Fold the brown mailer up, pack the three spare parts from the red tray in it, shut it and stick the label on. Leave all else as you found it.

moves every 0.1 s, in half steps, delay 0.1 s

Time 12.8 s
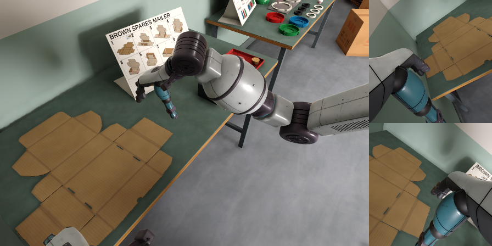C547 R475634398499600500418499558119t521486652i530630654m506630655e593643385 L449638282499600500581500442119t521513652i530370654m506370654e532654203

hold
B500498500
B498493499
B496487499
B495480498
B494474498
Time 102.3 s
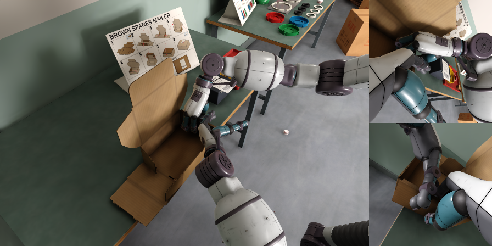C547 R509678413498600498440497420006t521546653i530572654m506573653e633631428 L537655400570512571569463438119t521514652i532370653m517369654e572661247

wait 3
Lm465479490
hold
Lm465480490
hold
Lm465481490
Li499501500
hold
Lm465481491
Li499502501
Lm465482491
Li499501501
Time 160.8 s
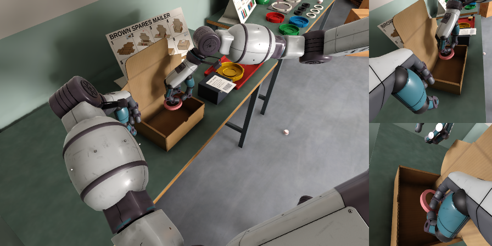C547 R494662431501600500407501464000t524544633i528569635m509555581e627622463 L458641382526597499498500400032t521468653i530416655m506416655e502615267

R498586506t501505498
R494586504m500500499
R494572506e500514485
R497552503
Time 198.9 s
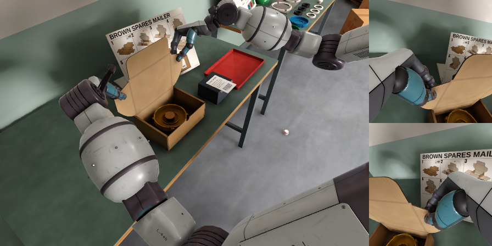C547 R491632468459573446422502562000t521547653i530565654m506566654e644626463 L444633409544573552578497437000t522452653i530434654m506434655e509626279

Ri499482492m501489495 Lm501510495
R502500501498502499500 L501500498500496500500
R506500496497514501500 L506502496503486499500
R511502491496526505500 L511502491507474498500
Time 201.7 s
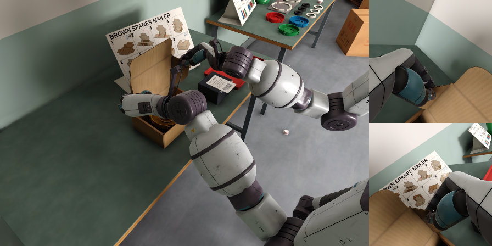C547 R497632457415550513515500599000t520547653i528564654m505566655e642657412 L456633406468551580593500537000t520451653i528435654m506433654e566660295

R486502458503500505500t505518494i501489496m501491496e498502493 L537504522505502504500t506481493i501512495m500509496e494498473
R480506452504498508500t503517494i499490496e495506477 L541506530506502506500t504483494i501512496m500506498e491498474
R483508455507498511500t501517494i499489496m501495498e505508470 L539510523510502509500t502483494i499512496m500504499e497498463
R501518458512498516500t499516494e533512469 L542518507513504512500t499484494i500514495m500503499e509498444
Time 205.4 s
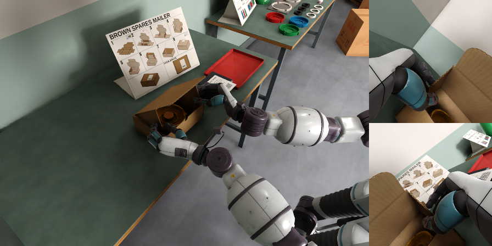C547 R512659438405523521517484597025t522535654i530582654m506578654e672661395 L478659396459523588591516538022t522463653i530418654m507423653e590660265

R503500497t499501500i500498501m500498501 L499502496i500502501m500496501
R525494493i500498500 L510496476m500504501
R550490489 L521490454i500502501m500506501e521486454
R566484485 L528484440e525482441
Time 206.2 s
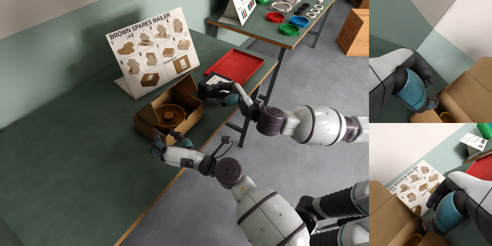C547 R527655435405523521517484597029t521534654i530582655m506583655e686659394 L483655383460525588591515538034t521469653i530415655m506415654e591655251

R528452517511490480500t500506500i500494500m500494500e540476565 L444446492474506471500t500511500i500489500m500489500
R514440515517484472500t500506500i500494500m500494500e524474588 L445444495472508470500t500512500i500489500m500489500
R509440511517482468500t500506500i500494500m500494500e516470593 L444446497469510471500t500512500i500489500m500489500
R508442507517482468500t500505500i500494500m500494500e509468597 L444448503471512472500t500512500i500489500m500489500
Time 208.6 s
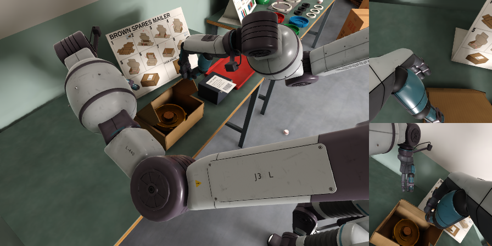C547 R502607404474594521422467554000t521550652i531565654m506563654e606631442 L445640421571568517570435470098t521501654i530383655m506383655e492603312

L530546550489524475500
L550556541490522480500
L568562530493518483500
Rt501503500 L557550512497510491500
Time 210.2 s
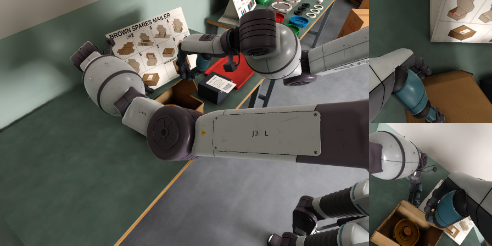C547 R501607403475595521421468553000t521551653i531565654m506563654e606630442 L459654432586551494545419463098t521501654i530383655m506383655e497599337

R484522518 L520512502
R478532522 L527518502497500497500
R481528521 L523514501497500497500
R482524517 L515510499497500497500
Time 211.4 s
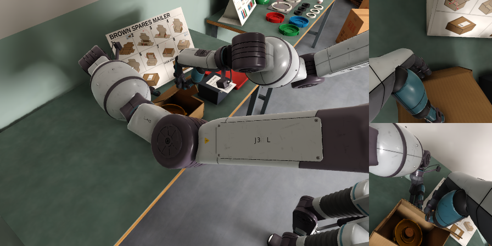C547 R498620406471593523423463552000t520550653i530564655m506563654e614634443 L465657431587550494544418464099t521501654i530383655m506380654e499603335

R516542488508500507500 L505504497503500503500m499504501
R516542488508502509500 Lm498504501
R516540488508502509500 L505504497502500501500m498505501
R514542490512500514500 L505506497504500501500
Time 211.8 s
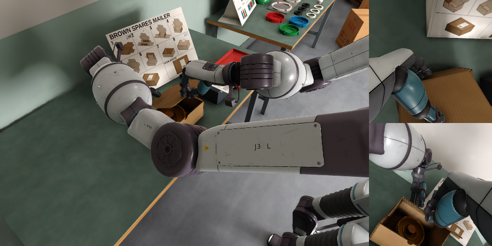C547 R502626403465590528426456550000t520550653i530563655m506563654e621638442 L465658431585553495547420462099t521501654i530383655m507380654e499605331

R511542493517500520500e549512505 L506506496503500503500
R510546495522500524500e551510506 L506506496501500503500m499506500
R508544496522500524500t502507498e549510505 L508506496501500503500
R508546494522500524500e546512500 L508508496502498501500m498507500
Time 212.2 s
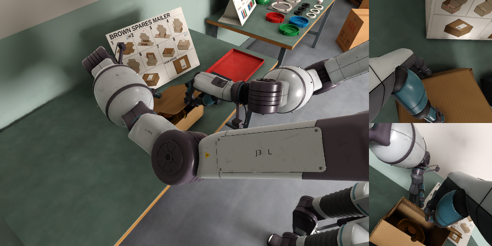C547 R505633401454580538433441544000t520550653i530563655m506563654e630641442 L466658431583556496550424459099t521501654i530383655m506380654e499608328

R508544496521500526500e542510499 L508506494502498501500
R508546494523500526500 L508506494502500501500m498508501
R505544497521500526500 L508508494501500503500m498509501
R499542502519500521500 Lm498510501
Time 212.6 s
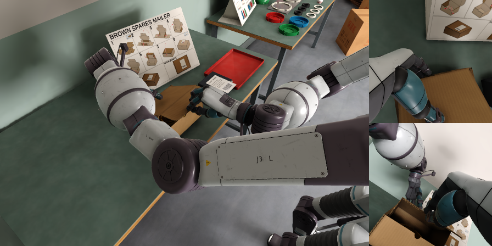C547 R507639399441565548444424535000t520550653i530563655m506563654e638643441 L466658431580559499553427456099t521501654i530383655m506380654e499610324

R494538506515500518500 L506508496500500500500
R491536510512500514500 Lm498510501
R491534510511500512500 Lm499511501
R489530509508500509500e497498503
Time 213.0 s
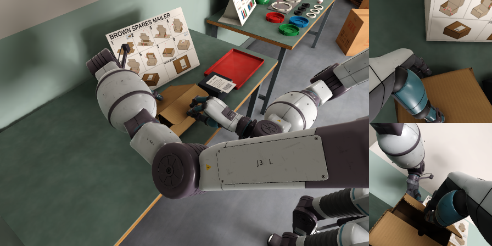C547 R506646400435553554454416527000t521550653i530563655m506563654e642645440 L466659431579561499555429455098t521501654i530383655m506382655e500611322

R488526511 L505504497499498497500m499508500
R485522514 L503502497
R485522514t501505499i500499499 Lm499506500
R480520517496500494500i500498499 Lm499504500
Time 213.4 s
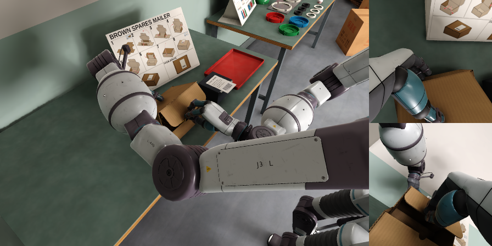C547 R504650401433550555456414525000t520550653i530563655m506563654e642644440 L467659430579561500555429455096t521501654i530383655m505386655e500612322

R474520521489500488500 Lm500504500
R474516523485500482500t502502499i500501499m500503500 Lm500503500
R477512520482500477500m500502500e484490510
R484508516482500477500t501496500i500505500m500506501e484490510 Lm500502500
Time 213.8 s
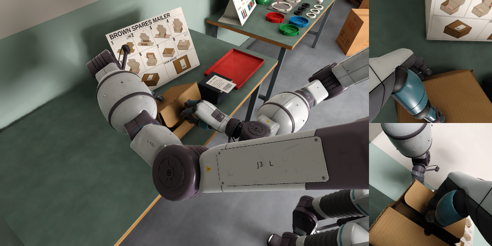C547 R500654405438559551449420531000t520551653i530565654m506564654e640644440 L467659430579561500554429455096t521501654i530383655m505386655e500612321

R491508510483500480500t501498500i500502500m500503500e489494507 L503502499499500502500
R504522499488500486500t501495501i500506501m500505501e501502498 L508510496509500511500m501501500e501516465
R514530490492500491500t501498500e509506492 L513514492517500520500
R520536483t500495500i500506500m500508501e516510490 L514516488519500521500m501499500
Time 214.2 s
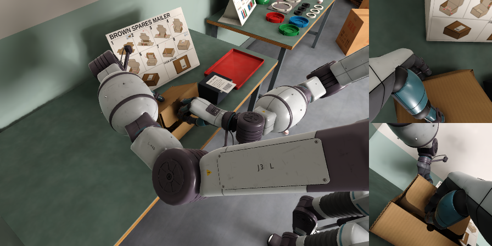C547 R499658406446571544439430538000t521547653i530569654m506567653e638643442 L467660430576565502558433453097t522502654i530383655m506386655e500613319

R523530482t500493500i500507500m500513501e518510491 L511514491515500518500m500497500
R532506479t500490500i500510500m500517501e521508494 L508516494512500514500
R541480475t500488500i500511500m500517500e522506497 L508520496512500514500t497498500
R543454478t500488500i500511500m500511500e520500502 L510526495514500515500t497497500m500499500
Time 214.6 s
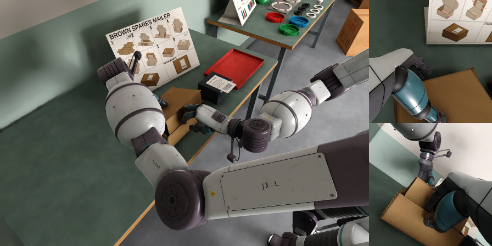C547 R505661402446572544439431539020t521539653i530578654m506581654e642645440 L469663429568573508565445447100t523504653i530383655m506384655e502618309

R539442489t500489500i500509500e516496509 L509530492514500515500t497495500
R529432501e510490516 L506528494509498511500
R525432512t500499500i499500500m500497500e508488521 L503526497506498506500t497495500
R533430536t500502500i500498500m500497500e520478536 L500522500
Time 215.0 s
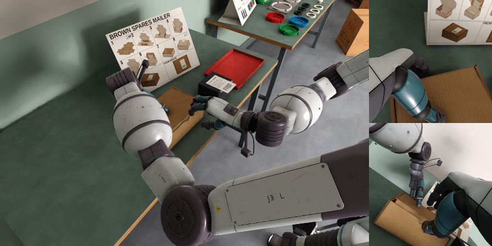C547 R513650400446572543439431539041t521527653i530588654m506589654e645644442 L470667428562577514569454444099t522502653i530383655m506383655e505622303

R547438557500502500500e542470551 L500522500503500503500
R561450572499502502500e565462561
R566462576e579454561 L502504501t497494501
R569480579499502504500e591450558 L502478501500500500500
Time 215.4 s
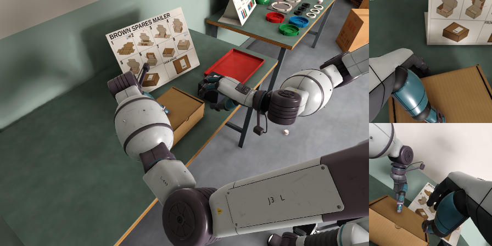C547 R523638411446572544440431539036t521530653i530586654m506586654e653638451 L469669428561577515569456443100t522504652i530383655m506383655e506624302

R570490583e597444556 L498446499500502500500t498492501m500501500
R572504584499502504500e603438552 L481414494499504502500t500494500i500503500m500505500
R572508582501502504500e603432546 L464400487501508504500t501496500
R571520579e602430537 L461404479505518510500t501497500i500504500m500505500
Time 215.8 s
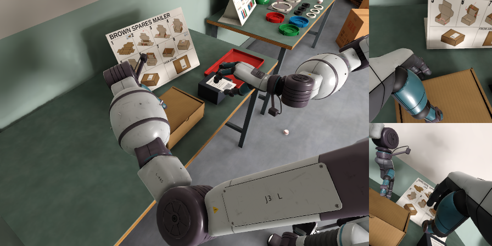C547 R536636428445571543442430541036t521530653i530586654m506586654e672627463 L467658427561578514569456443090t520495653i530385655m506386655e503621301

R570532577499502502500e597430531 L471430474506530513500t501496500i500503500m500505500
R568542576499504504500e589432524 L483454476507536517500i500504500m500505500
R565548573499504504500e579436517 L489464482507538517500t500496500m500505500
R560564568e567446509 L498478487507538517500t500496500i500504500m500505500
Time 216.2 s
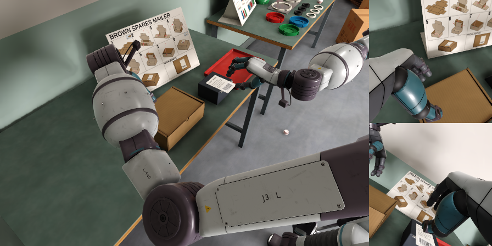C547 R550643443444570544444428542036t521530653i530586654m506586654e692613470 L462644422555584505560466428081t521492653i530389655m506392655e497614299

R553568559499502502500e551460504 L499482489507536517500t500496500i500504500m500505500
R533548536 L503486490507536517500t500496500m500505500
L502486492507536517500t500496500i500504500m500505500
L504490493508538515500t500496500i500504500m500505500
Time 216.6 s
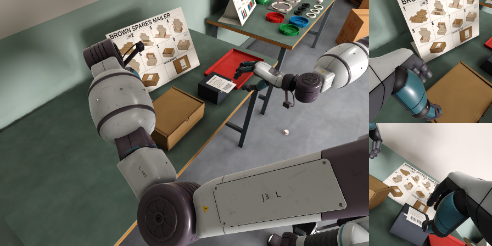C547 R559653453443569544445428543036t521530653i530586654m506586654e703604471 L462641420544590497543476413071t521487653i530393655m506398655e495611298

L504492493508538515500t500496500i500504500m500505500
L506494494507536517500t500497500i500504500m500506500
L508494494507534517500t500497500i500504500m500506500
L507496498505522510500t500497500i500504500m500506500
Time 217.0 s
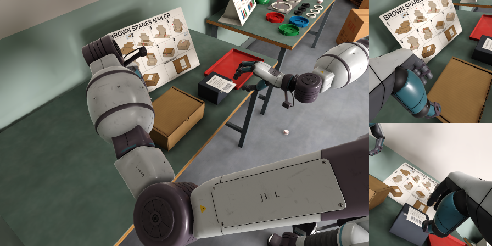C547 R559653453443569544445428543036t521530653i530586654m506586654e703604471 L462639418531595492521484404061t521483653i530398655m506405655e494609297

L503498499t500496500i500505500m500506500
Lt500496500i500505500m500506500
Lt500496500i500505500m500506500
L500500500500500500500t500496500i500505500m500506500
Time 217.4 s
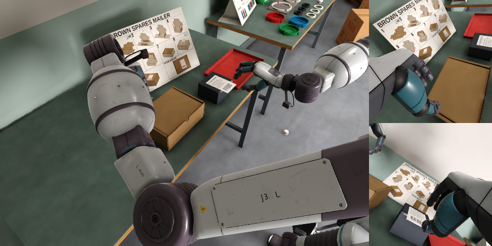C547 R559653453443569544445428543036t521530653i530586654m506586654e703604471 L463639418528596491515486402051t521479653i529404655m506412655e494609297

L500500500t500496500i500506500m500506500
Lt500496500i500506500m500506500
Lt500495500i500506500m500506500
Lt500495500i500506500m500506500
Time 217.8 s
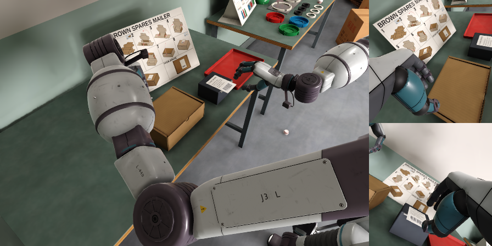C547 R559653453443569544445428543036t521530653i530586654m506586654e703604471 L463639418528596491515486402039t521474653i529411655m506420655e494609297

Lt500495500i500506500m500506500
Lt500495500i500506500m500506500
Lt500495500i500506500m500506500
Lt500495500i500506500m500506500
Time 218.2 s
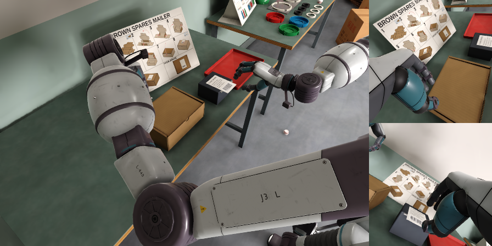C547 R559653453443569544445428543036t521530653i530586654m506586654e703604471 L463639418528596491515486402026t521469653i529418655m506427655e494609297

Lt500495500i500506500m500506500
Lt500494500i500506500m500506500
Lt500494500i500507500
Lt500494500i500507500
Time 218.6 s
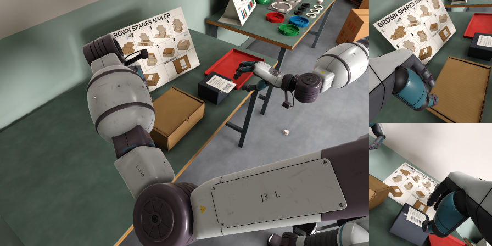C547 R559653453443569544445428543036t521530653i530586654m506586654e703604471 L463639418528596491515486402012t522462653i529425655m506434655e494609297

Lt500494499i500507499m500501499
R499504502 Lt500494499i500507499
R489524507 L505502497500498500500t500495500
R475550513 L510502495500496500500
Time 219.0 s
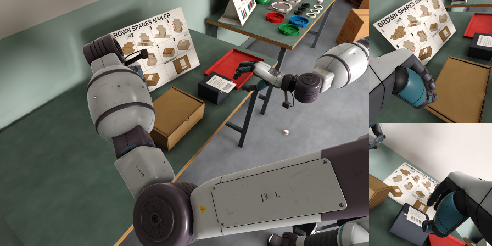C547 R558654453443569544445428543036t521530653i530586654m506586654e703604471 L463639418528596491515486402000t522455653i529434654m506436654e494609297

R464562520 L508502494t500496500
R460556527 L503500497t500495500
R464534526 Lt500498499
R472516521e476508503 Lt500495498i500504499m500501499
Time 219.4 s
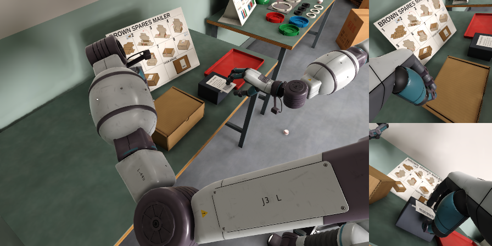C547 R551665458443569545445428543036t521530653i530586654m506586654e698611469 L464639417528596492517487402000t522452653i529435655m506436654e494609295

R486502512
Lt500497499i500503499m500501500
R500500500
Rt500501500m500499500
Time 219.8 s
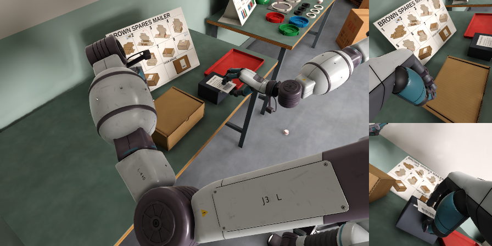C547 R548666460443569544445428543036t521530653i530586654m506586654e695612469 L464639417528596491517486402000t521451653i529436654m506437654e494609295

Rt500505500i500496500m500496500
hold
Rt500505500i500496500m500496500
Rt500504500i500496500m500496500
Rt500504500i500496500m500496500
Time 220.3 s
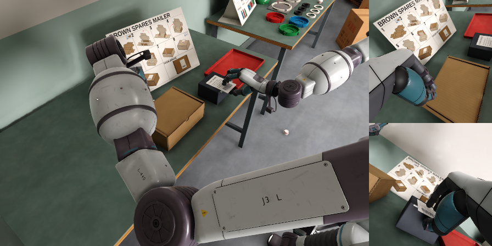C547 R548666460443569544445428543028t521534653i530582654m506582654e695612469 L464639417528596492517486402000t521451653i530436654m506437654e494609295

Rt500504500i500496500m500496500
Rt500504500i500496500m500496500
Rt500504500i500496500m500496500
Rt500504500i500496500m500496500
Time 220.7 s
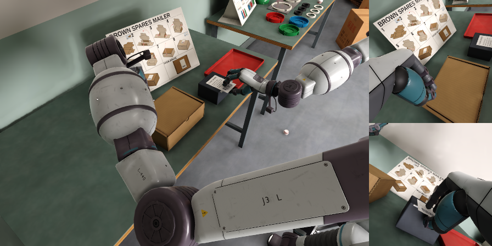C547 R548666460443569544445428543018t522539653i530577654m506577654e695612469 L464639417528596492517486402000t521451653i530436654m506437654e494609295

Rt500504500i500496500m500495500
Rt500504500i500496500m500495500
Rt500504500i500495500m500495500
Rt500505500i500495500m499500500
